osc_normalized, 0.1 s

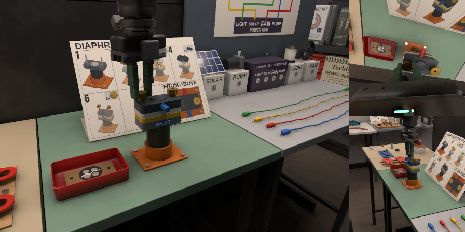R 251 557 180, 0 0 -100, 90 -44 0, 26. Camera -204 329 340, 87 29 -40, 32 -95 1

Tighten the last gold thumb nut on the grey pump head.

[0.000, 0.000, 0.000, 0.000, 0.000, -0.334, 1.00]
